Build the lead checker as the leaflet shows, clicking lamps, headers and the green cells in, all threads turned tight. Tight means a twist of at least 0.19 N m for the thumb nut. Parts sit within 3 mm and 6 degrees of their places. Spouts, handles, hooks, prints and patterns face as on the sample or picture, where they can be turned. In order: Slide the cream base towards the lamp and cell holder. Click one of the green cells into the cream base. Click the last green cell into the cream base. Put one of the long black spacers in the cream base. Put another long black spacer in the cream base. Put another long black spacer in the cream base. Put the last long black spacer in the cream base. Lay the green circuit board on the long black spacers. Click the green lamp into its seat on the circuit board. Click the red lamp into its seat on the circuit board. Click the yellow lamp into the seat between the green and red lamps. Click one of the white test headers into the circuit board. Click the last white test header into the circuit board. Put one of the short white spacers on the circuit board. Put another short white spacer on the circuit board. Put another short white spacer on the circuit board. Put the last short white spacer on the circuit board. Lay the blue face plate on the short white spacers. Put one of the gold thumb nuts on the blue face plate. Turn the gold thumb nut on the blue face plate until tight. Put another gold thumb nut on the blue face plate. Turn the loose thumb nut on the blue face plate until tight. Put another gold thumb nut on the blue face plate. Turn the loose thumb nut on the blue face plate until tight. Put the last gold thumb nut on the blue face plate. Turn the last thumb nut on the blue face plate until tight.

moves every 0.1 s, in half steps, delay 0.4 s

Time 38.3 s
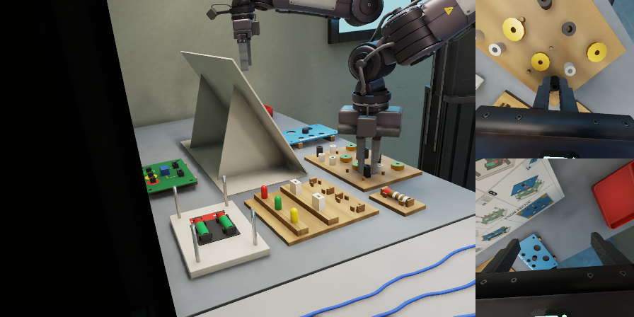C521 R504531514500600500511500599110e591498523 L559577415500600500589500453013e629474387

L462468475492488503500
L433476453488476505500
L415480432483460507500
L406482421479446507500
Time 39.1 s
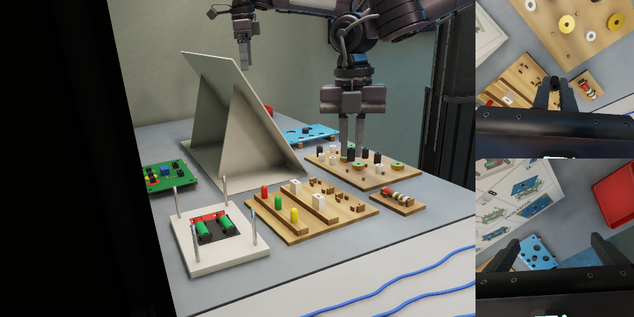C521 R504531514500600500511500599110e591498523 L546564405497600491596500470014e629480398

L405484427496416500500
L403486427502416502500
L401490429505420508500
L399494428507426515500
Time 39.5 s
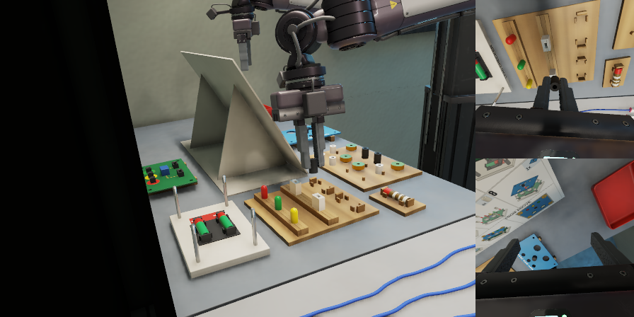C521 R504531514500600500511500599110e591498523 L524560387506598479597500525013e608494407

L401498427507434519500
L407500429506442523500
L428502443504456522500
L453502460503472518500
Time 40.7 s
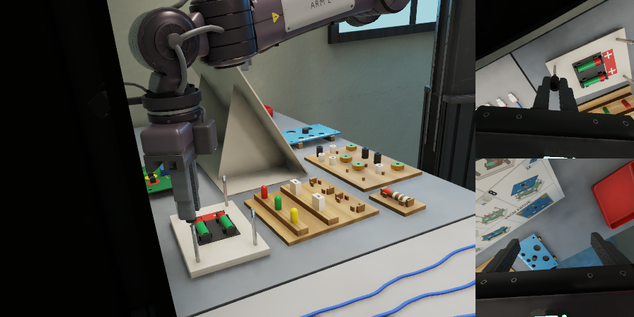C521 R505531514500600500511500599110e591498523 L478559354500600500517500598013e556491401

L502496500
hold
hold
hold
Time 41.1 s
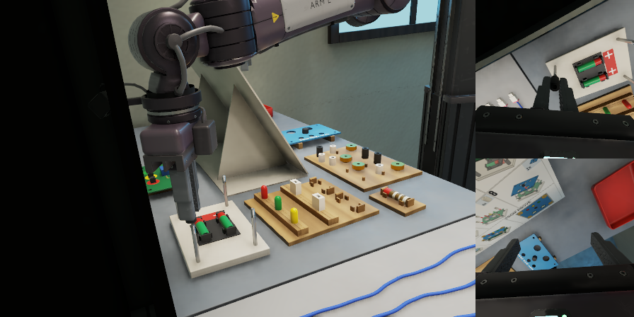C521 R504531514500600500511500599110e591498523 L478558354500600500518500598013e556491401

L504500502
L506504504
L506508504
L504514502
L502532502
L502548502
L502552502
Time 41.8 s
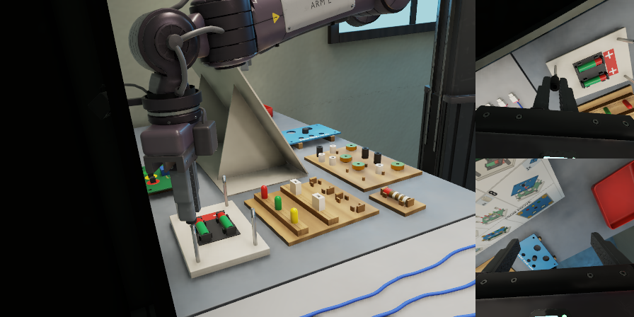C521 R504531514500600500511500599110e591498523 L479559354500600500518500598013e556491401

L502548502500500500500
L502538502
L502526502
L504512502
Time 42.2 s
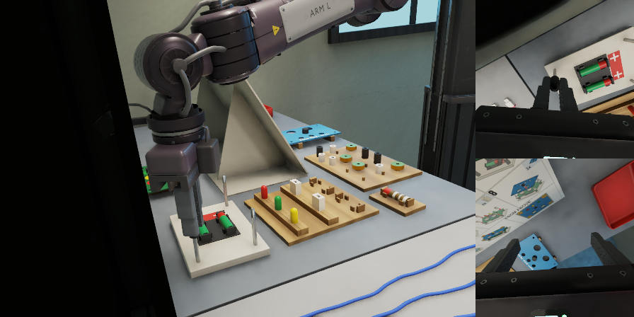C521 R505531514500600500511500599110e591498523 L479566354500600500518500598013e555490400

hold
hold
hold
L504502502502500500510
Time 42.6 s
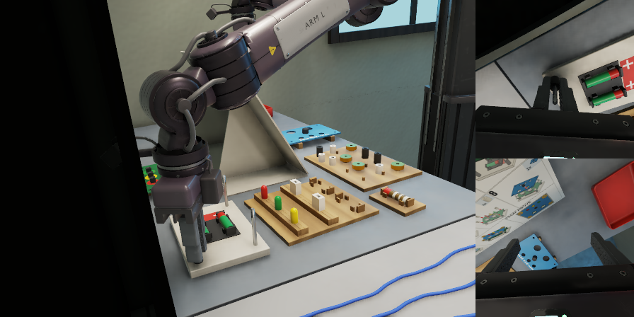C521 R504531514500600500511500599110e591498523 L479576354500600500518500598013e551487398

L504502502500500500508
hold
hold
L504500502
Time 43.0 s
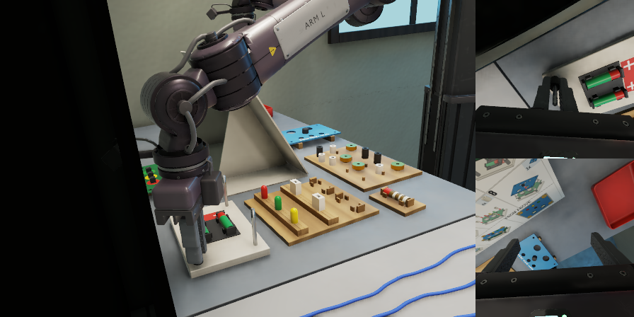C521 R505531514500600500511500599110e591498523 L479576354500600500518500598013e551487397

hold
L504492504
L504474504
L502452502
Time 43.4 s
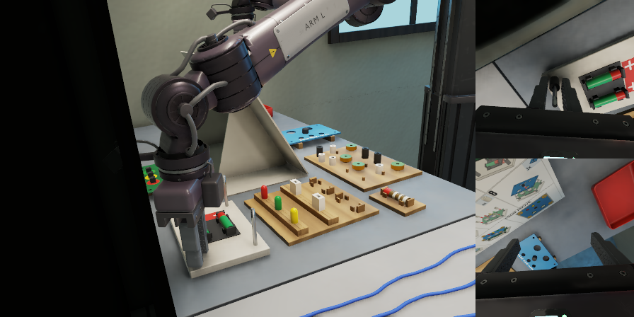C521 R504532514500600500511500599110e591498523 L479576354500600500518500598021e551487397

L502436502
L506432502500500498506
L515448511500494496500
L530468524500488494500
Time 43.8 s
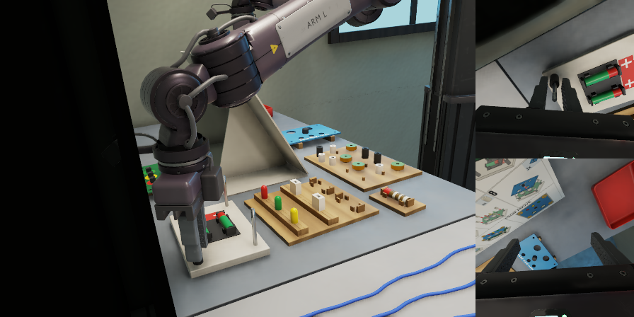C521 R504531514500600500511500599110e591498523 L479573354500600500518500598021e553488398

L557484546500492494500
L579490568498502494500
L590496583498510494500
L592502589500518496500
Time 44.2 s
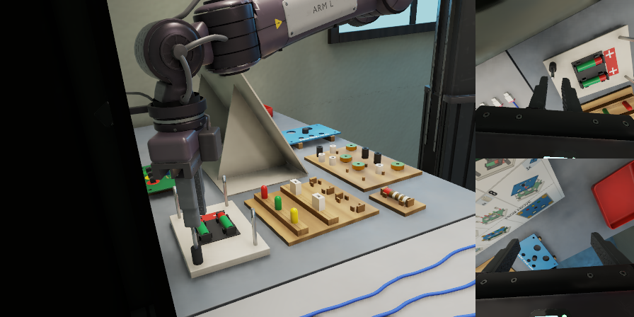C521 R504531514500600500511500599110e591498523 L481561355502600500515500599021e556491401

L588506591500522496500
L583508592500524496500
L579510596500526498500
L577512598500526500500
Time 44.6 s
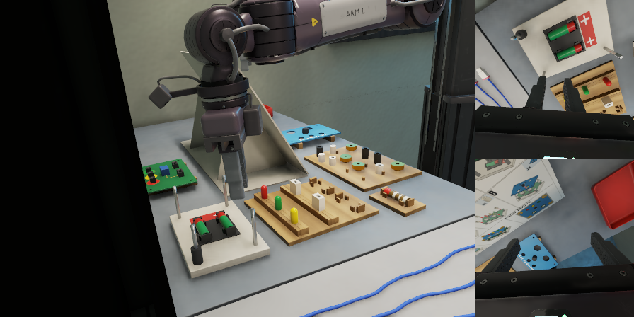C521 R505531514500600500511500599110e591498523 L498559370506600499517500598027e573498411

L573512600500526500500
L569512603502528500500
L565512605502528500500
L558514607502526500500
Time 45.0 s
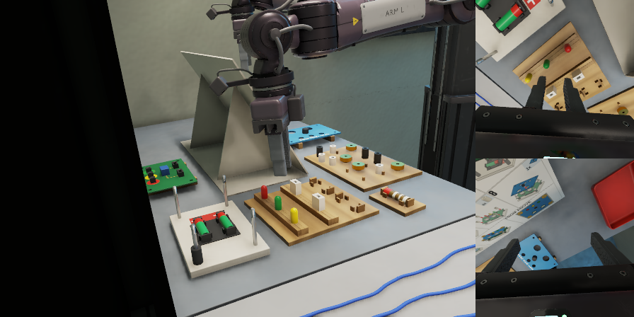C521 R504531514500600500511500599110e591498523 L516561391507600497536500593027e595498421

L552516610502526502500
L546514612504526504500
L540514613506526504500
L530514608506524504500
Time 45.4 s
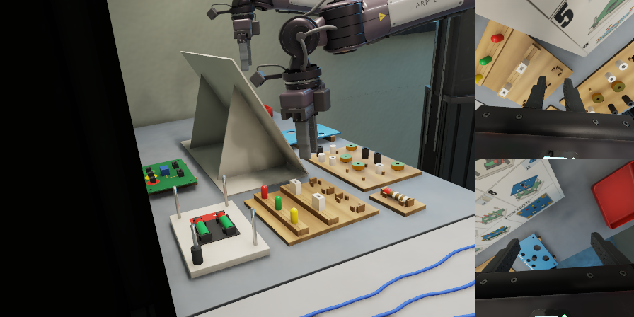C521 R505531514500600500511500599110e591498523 L531564413506600496554500584027e615493420

L520512584506516504500e474506472
L510508555504508504500e482506493
L504504528502504502500e490504501
L501500508e496502502
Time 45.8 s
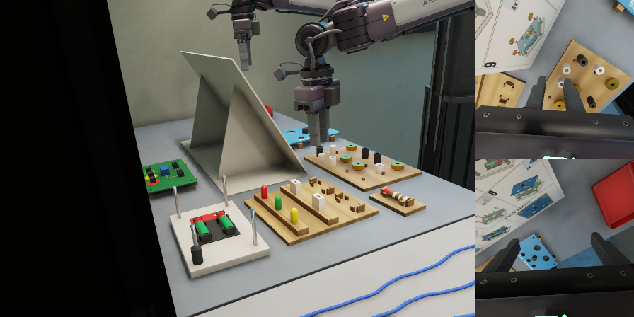C521 R505531514500600500511500599110e591498523 L541567438502600498570500571027e620488405

hold
hold
hold
hold
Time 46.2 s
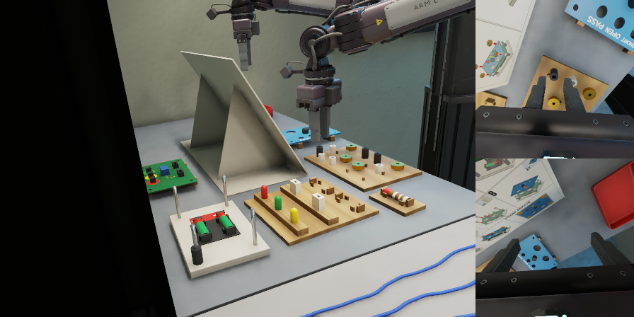C521 R504531514500600500511500599110e591498523 L543569449500600500574500567027e615489400

L500500500
L500500502
hold
hold
hold
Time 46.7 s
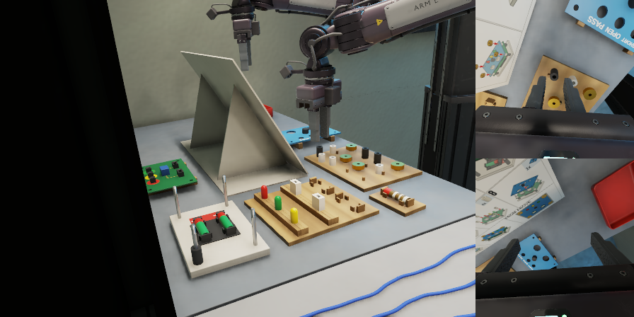C521 R505531514500600500511500599110e591498523 L543569449500600500574500567027e615489400

L502516498
L500532498500500500495
L500536500
L500532500500500502500
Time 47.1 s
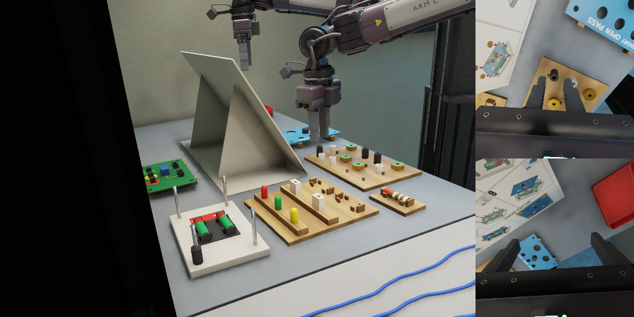C521 R504531514500600500511500599110e591498523 L543569449500600500574500567027e615490400

L502518500
hold
hold
hold
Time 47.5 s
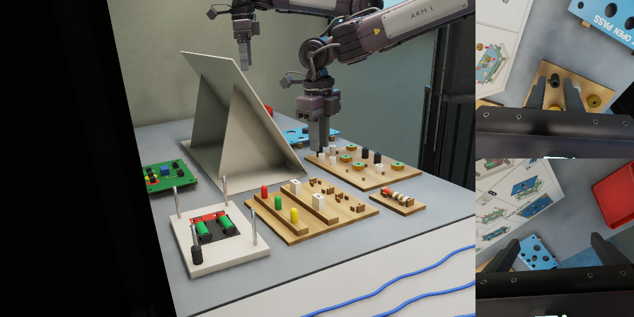C521 R504531514500600500511500599110e591498523 L542575448500600500574500567027e614490402

L502500500500500500478
hold
hold
hold
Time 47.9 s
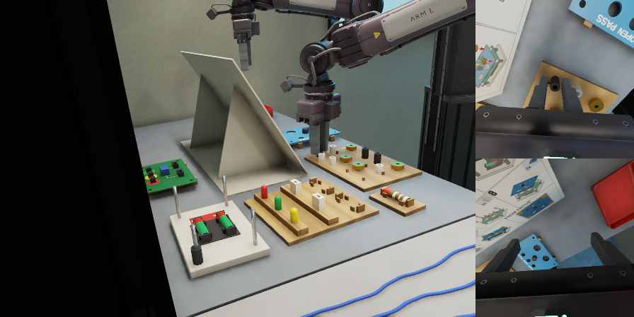C521 R505531514500600500511500599110e591498523 L542577448500600500574500567022e613491401

hold
L502478500
L502456500
L502450496
L499454488498498498500
L493464461496498496500
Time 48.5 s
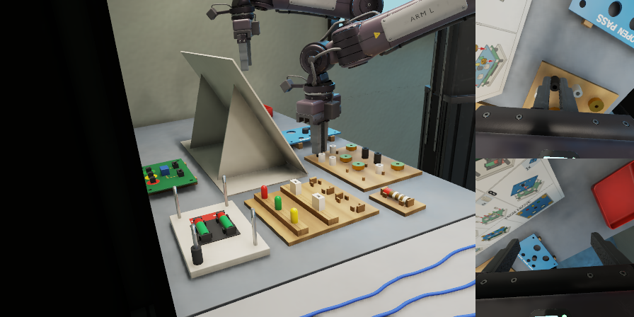C521 R504531514500600500511500599110e591498523 L542577448500600500574500567013e613491401

L483474431496498496500
L473482406496498498500
L464486391496494498500
L458488387496490498500
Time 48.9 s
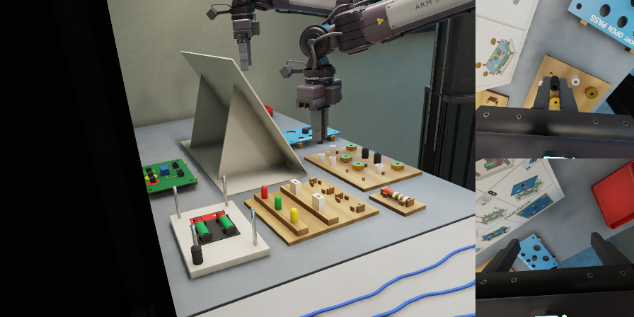C521 R505531514500600500511500599110e591498523 L542567447500600500574500567013e616489400

L450488390496488498500
L440488393496484498500
L431486399498482500500
L418486408498478500500
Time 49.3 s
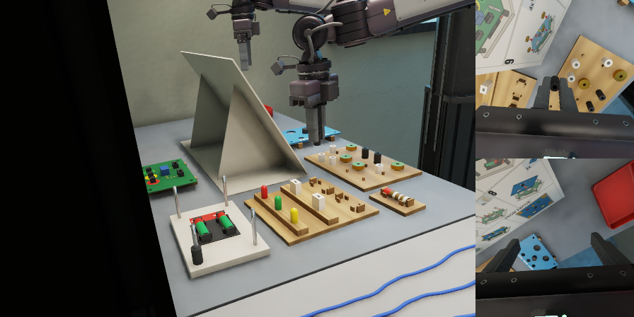C521 R505531514500600500511500599110e591498523 L536563428503600497572500569013e621489411

L410486419498476500500
L399484432498474502500
L392486446500472502500
L386488464500470502500
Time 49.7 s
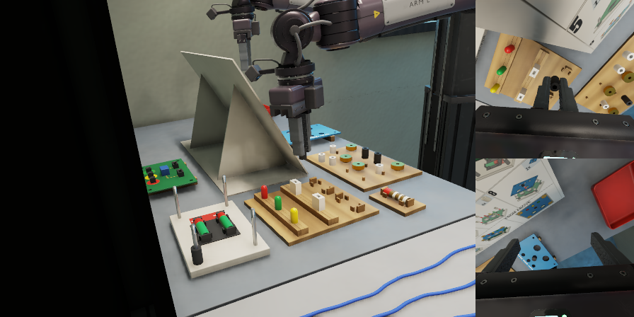C521 R504531514500600500511500599110e591498523 L523560404505600497564499577013e609495422

L381490479500470506500
L380494491499470508500
L390498498501470508500
L416502500501476508500
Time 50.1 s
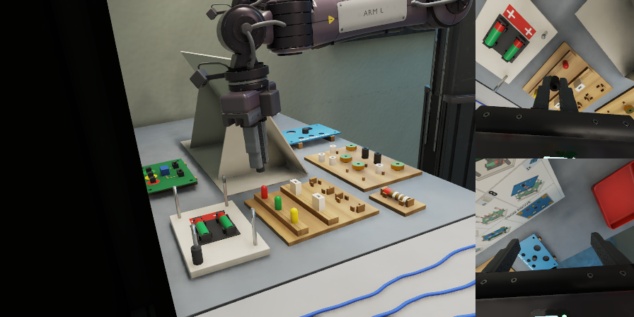C521 R504531514500600500511500599110e591498523 L501558389506600498547499588013e584499418

L444504498500484506500
L476502500500492504500
L496498502
hold
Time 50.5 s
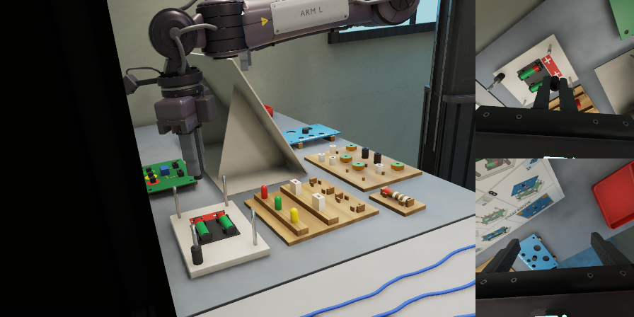C521 R504531514500600500511500599110e591498523 L475557386503600500525499597013e560495412

hold
hold
hold
L502498502
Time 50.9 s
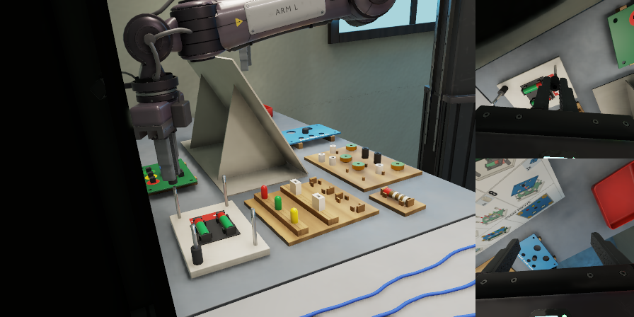C521 R504531514500600500511500599110e591498523 L467558386500600500518500598013e554492411

hold
hold
L504500504
L504504504
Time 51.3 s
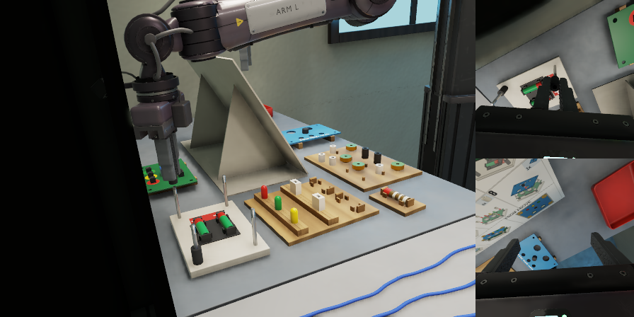C521 R504531514500600500511500599110e591498523 L467558386500600500518500598013e554492411

L504508502
L504514502
L504532502
L504548502
L504552502
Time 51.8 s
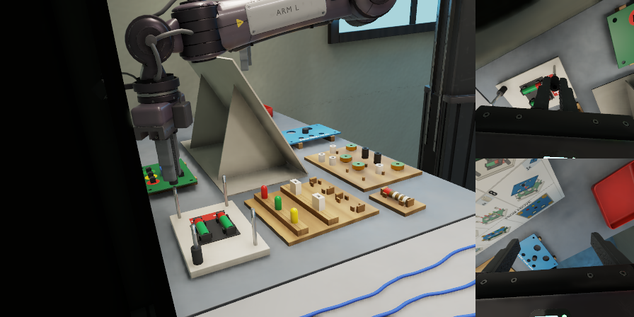C521 R504531514500600500511500599110e591498523 L467559386500600500518500598013e554492411

L504558502
L504542502
L504526502
L504512502
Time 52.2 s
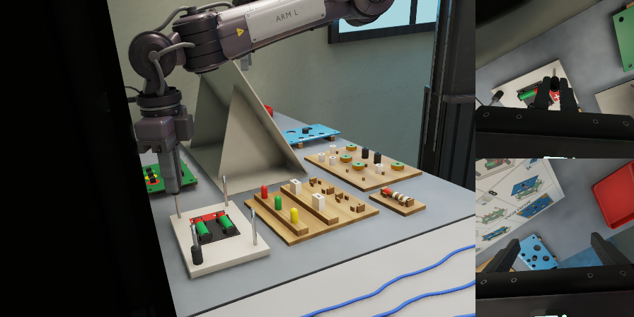C521 R505531514500600500511500599110e591498523 L467565386500600500518500598013e553491411

hold
hold
hold
L504498502500500500510
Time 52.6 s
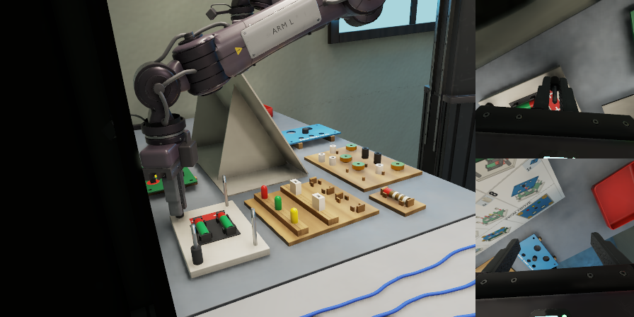C521 R504532514500600500511500599110e591498523 L467575386500600500518500598013e550490410

L504498502500500500508
hold
hold
L502494502
L500476502
